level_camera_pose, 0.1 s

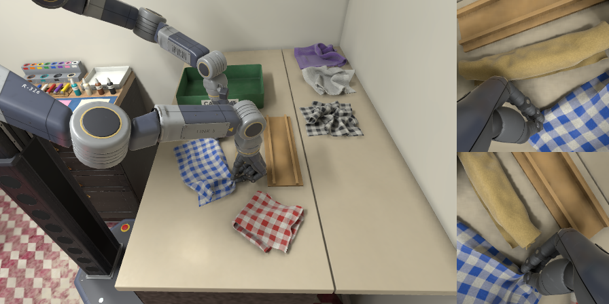R -19 620 536, -56 82 -9, 76 56 34, 0, tips 14 40 125, 24 50 126, 6 51 125, -10 43 56, -22 42 51. L -82 618 719, -50 82 -26, -81 -55 -19, 0, tips 15 -40 125, 23 -46 124, 7 -52 126, -10 -43 56, -22 -42 50. Base. Camera 641, -5 70 72, 100 7 0
R495655384444582491576556534000t500500500i500500500m500500500r500500500l500500500 L480655430450582474419445481000t500500500i500500500m500500500r500500500l500500500 B500500500

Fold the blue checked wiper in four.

R495654384445583492577554535000t504520493i497490496m500492496r499499500l500500501 L479653430451583474418446481000t501481493i498506497m498510496
